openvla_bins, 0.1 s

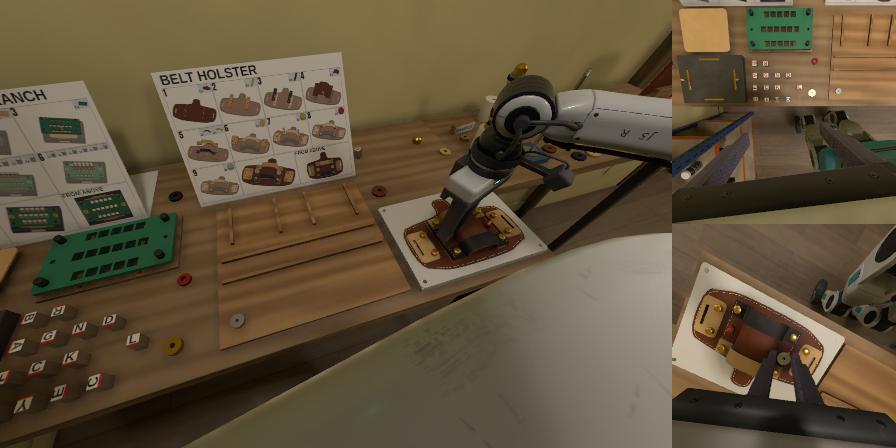R 238 12 521, 0 62 79, -80 47 -37, 28. L -378 98 125, 0 62 79, 90 -34 27, 128. Base. Head -25 52. Camera 474, 0 -62 -79

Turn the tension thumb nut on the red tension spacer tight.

128 128 128 128 128 128 0 128 128 128 128 128 128 255 128 128 128 128 128
